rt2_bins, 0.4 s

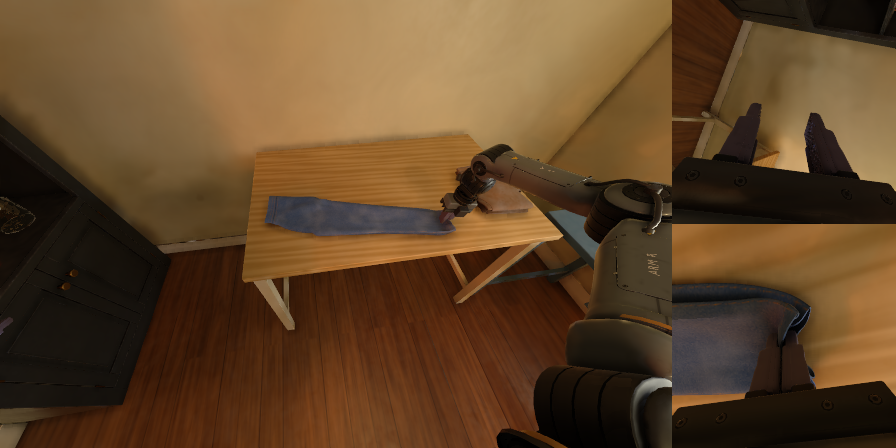R 413 -685 827, 13 0 -99, -57 -82 -8, 6. L 673 384 1076, 85 -4 -53, 53 -2 85, 48. Base. Head -36 52. Camera 221 -44 1478, 50 -36 -79, -59 -81 0

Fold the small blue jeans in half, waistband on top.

0 132 134 156 126 125 128 244 128 128 128 128 128 128 124 128 128 128 128 128
